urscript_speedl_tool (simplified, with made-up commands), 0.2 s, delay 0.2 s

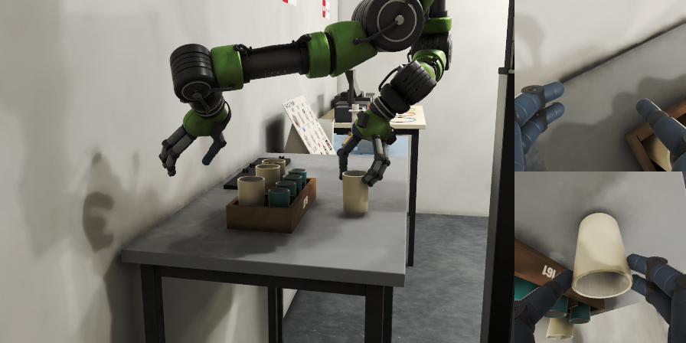R 214 267 1165, -34 89 -30, 66 0 -75, 51, tips 0 -33 146, 12 34 147, -12 35 147. L -142 209 1065, -39 81 45, 75 0 66, 72, tips 0 45 146, 12 -44 146, -12 -44 147. Base. Camera 355, 0 21 98, 100 2 0

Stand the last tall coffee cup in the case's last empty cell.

right: speedl(in_tool([-0.215, -0.169, -0.090, -0.47, 0.02, -0.90]), a=5)
right: rq_move(184)
right: set_thumb([0.000, 0.000, 0.000])
right: set_index([0.000, 0.000, 0.000])
right: set_middle([0.000, 0.000, 0.000])
left: speedl(in_tool([0.000, 0.000, 0.000, 0.00, 0.00, 0.00]), a=5)
left: rq_move(109)
left: set_thumb([0.000, 0.000, 0.000])
left: set_index([0.000, 0.000, 0.000])
left: set_middle([0.000, 0.000, 0.000])
set_base([0.000, 0.000, 0.00])
